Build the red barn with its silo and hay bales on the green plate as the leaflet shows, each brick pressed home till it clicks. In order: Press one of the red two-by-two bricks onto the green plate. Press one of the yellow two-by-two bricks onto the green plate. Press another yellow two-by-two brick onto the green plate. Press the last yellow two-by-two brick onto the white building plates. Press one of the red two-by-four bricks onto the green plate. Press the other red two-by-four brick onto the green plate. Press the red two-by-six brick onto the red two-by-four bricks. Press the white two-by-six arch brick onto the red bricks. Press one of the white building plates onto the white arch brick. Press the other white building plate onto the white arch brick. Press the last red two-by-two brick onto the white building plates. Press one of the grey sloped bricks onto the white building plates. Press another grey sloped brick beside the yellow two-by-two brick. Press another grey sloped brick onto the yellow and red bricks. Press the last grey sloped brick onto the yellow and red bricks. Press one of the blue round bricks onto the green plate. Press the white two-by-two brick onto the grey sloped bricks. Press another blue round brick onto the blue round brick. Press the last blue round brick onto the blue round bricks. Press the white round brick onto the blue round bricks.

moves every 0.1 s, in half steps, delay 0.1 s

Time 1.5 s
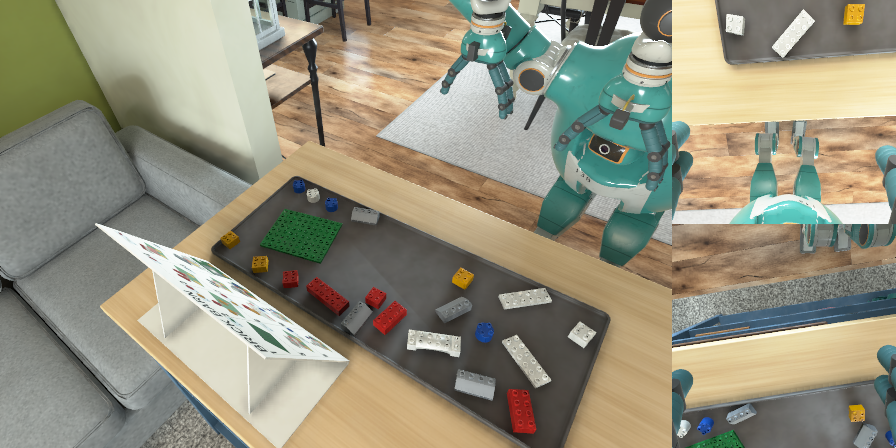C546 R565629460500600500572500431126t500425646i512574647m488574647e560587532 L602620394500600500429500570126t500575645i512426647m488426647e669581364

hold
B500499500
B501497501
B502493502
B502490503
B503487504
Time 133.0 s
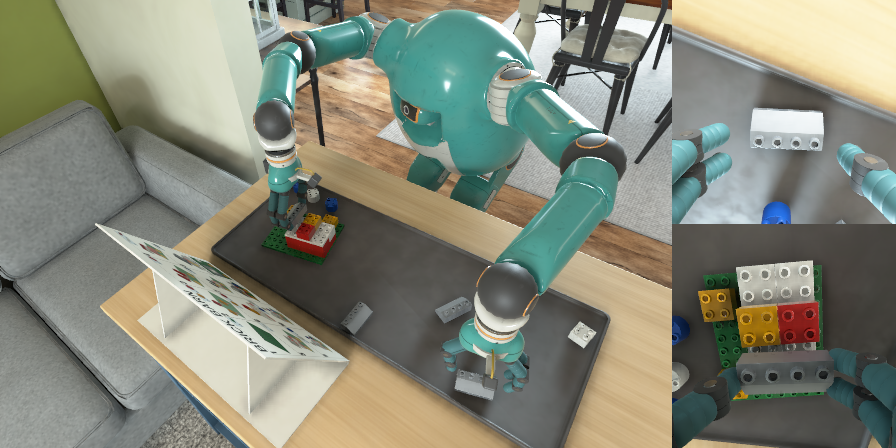C546 R465668422501600501457501410057t500464645i512538646m488538646e468612496 L544678332500600500406500533076t500547646i512454647m488455647e594618389

R500514506499492498500 L494544500
R500522504 L496542500
R500524500500496500500 L497528499
R502522499 L500514500
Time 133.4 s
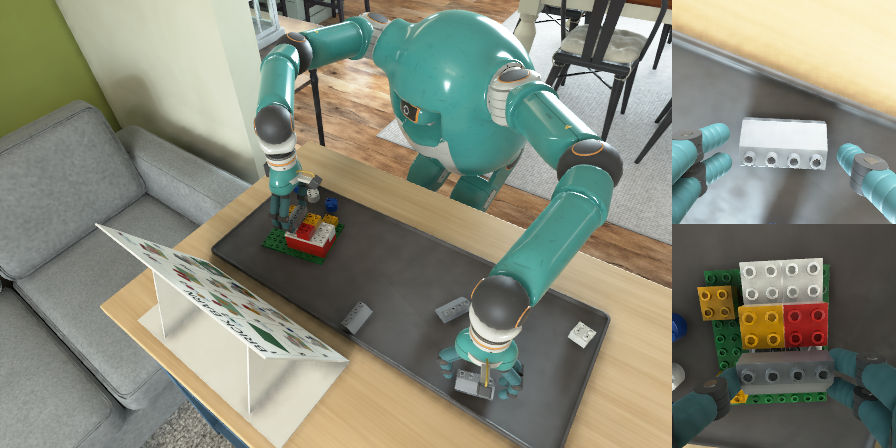C546 R466672423501600501460501408057t500464645i512538646m488538646e466613497 L544686332500600500406500533076t500547646i512454647m488455647e593621388

R504516498
R504512498
R502510499
R502506499
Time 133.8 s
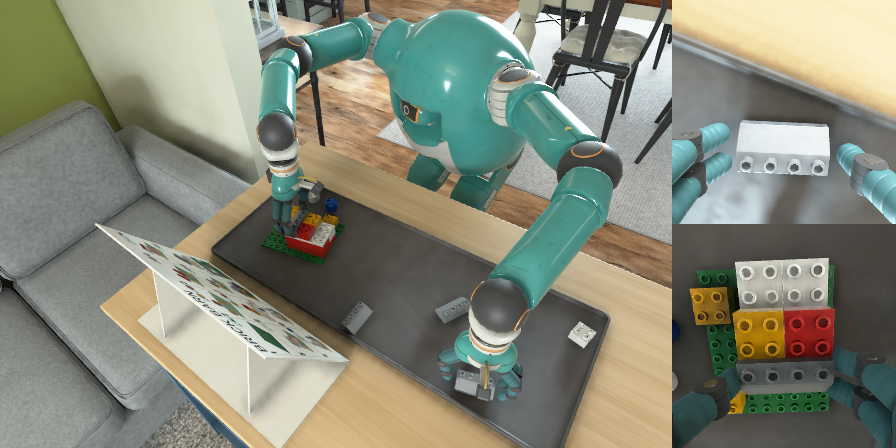C546 R466675422501600501461501408057t500464645i512538646m488538646e466615497 L544687332500600500406500533076t500547646i512454647m488455647e593621388

hold
hold
R502512499 L500502500t500495500i500505500m500505500
R502520499 L500504500502498499500
R500530500e499506498 Lm500505500
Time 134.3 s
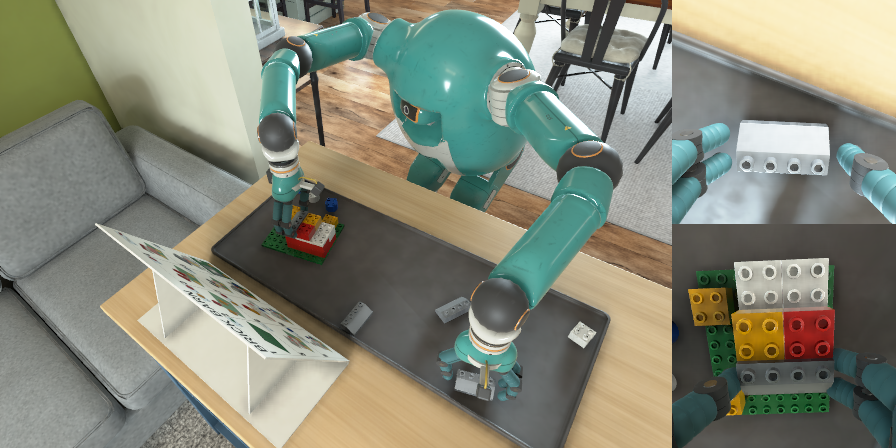C546 R466676422501600501461501408057t500464645i512538646m488538646e466616497 L544687332500600500406500533075t500546646i512454647m488455647e593621388

R500538500e497512499 L497504499500500500500t500495500i500505500m500505500
R500536500 Li500505500m500505500
R500536500 Lt500495500i500505500m500505500
Lt500500499i500505500m500501500
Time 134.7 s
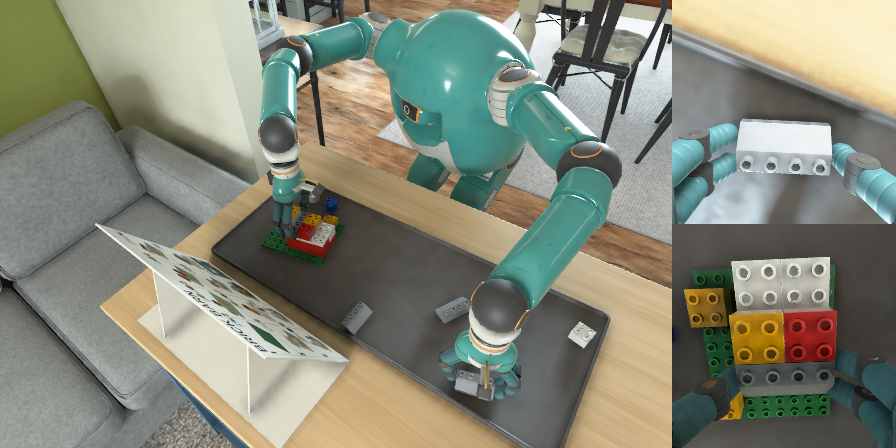C546 R466677422501600500461500408057t500464644i512538646m488538646e466616497 L544687332500600500405500532063t500540646i512460647m488461647e593622388

R500534500 Lt500499500i500501500
R500526500 Lt500486497i500510498m500510498
R500518500 Lt500471493i500519496m500521496
R502516499 Lt500463488i500527493m500528493
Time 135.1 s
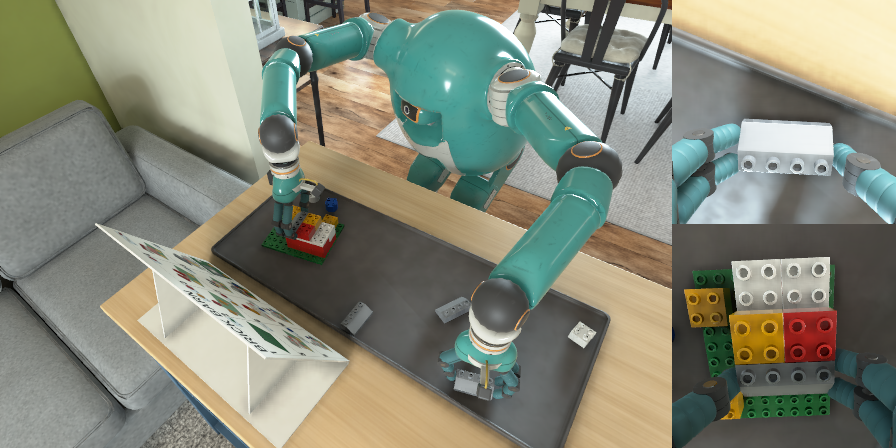C546 R466677422501600500461500408057t500464644i512538646m488538646e466616497 L544687332500600500405500532060t500540645i512463647m488462647e593622388

Lt500465489
Lt500464489i500529493m500529493
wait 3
L499502498
hold
hold
R500510500t500527493i500478496m500478496 L499494498
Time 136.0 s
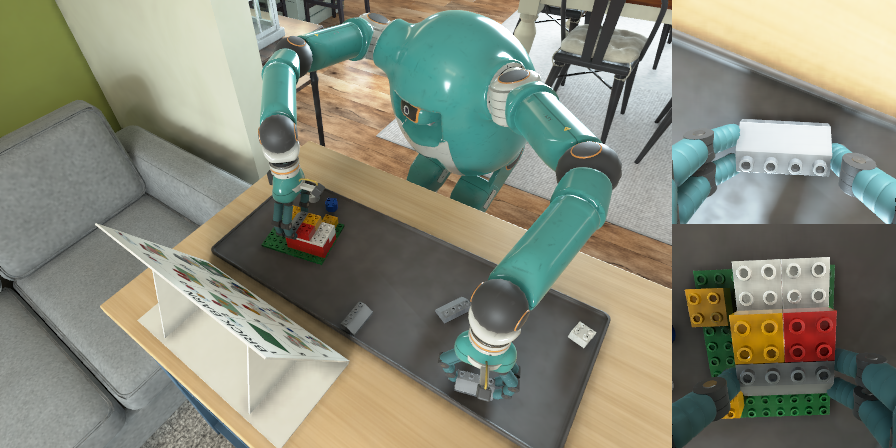C546 R466676422501600500461501408057t500464644i512538646m488538646e466616497 L544687332500600500405500532057t500537645i512463647m488463646e593622388

R500502500t500509498i500492499m500492499 L497482499
R502500499t500499500i500501500m500501500 L496466502500498500500
R502494499t500498500i500502500m500502500 L493454509500494500500
R503474501t500498500i500503500m500503500 L477458529500486500500e502474504
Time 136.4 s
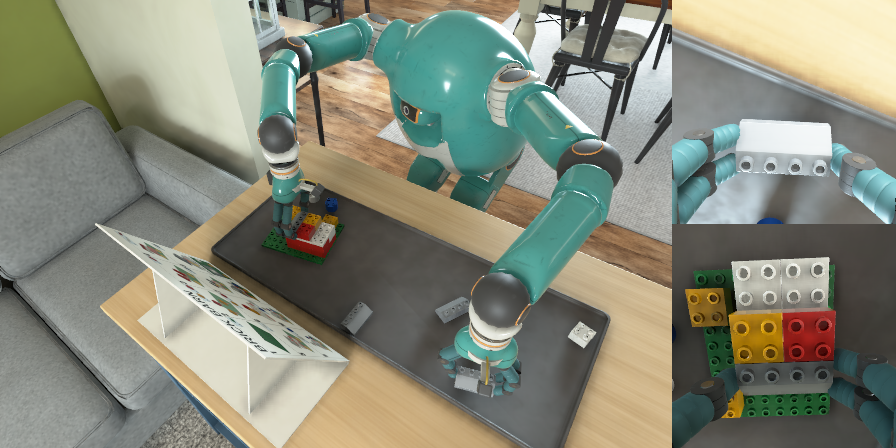C546 R466676422501600501461501408061t500462645i512539646m488539646e466616497 L543682332500600500405500531057t500537645i512463647m488463646e593620388

R502456504t500497500i500504500m500504500 L460470551500474500500
R505454513500494500500t500494500i500506500m500505500 L440474574500462500500
R514466529500484500500i500503500m500503500 L428476592500454500500
R526476554500470500500 L418476601500450500500
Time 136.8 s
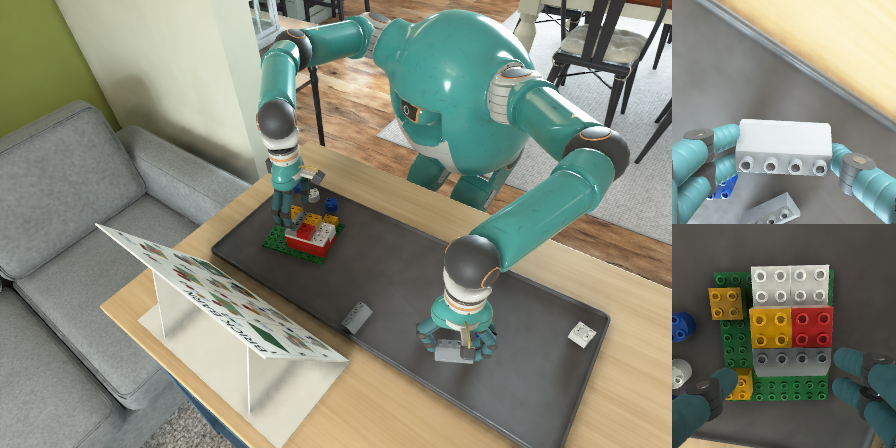C546 R467668424501600501464501407069t500457645i512544646m488543646e466612498 L533675345500600500400500510057t500537645i512463647m488463646e594615389

R538486577500458500500t500498501e448464569 L419476602500448500500e472478505
R548496595500448500500e448468578 L419476602500448500500e461476505
R551506604500442500500e449480577 L419478602500448500500e453480506
R549520599500444500500e456494568 L418482601502448499500e445482508
